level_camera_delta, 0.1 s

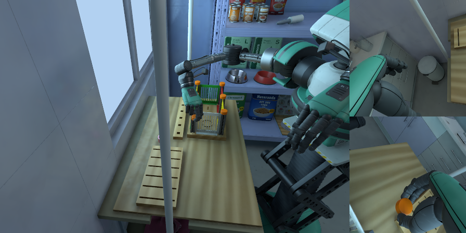R 84 566 781, 0 100 -2, 36 -1 -93, 24, tips 15 27 124, 24 66 125, 6 65 125, -10 43 56, -22 42 51. L 316 336 386, 0 100 0, 90 0 44, 96, tips 15 12 123, 21 -106 124, 4 -106 125, -13 -107 122, -28 -104 102. Base. Camera 754, -1 59 81, 100 1 0

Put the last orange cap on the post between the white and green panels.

R500487554500500498485t501514496i499492498m500494498r500500500l500500500 L500500500 B500500500
